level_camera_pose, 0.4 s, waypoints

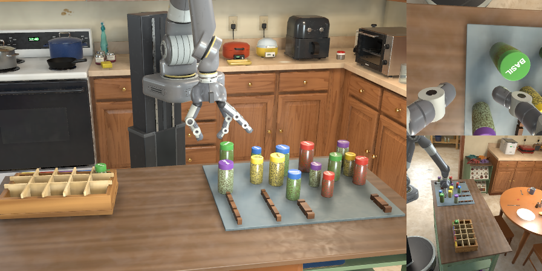R 21 503 1380, 4 100 0, 99 -4 14, 44, tips 0 -35 176, 30 124 157, 0 32 178, -30 124 157. Base. Camera 660, 0 35 94, 100 0 0
R505626595504600500599496514044t500500500i500500500m500500500r500500500 B500500500

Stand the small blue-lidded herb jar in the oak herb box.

R544628608504600501598496517044t500499500
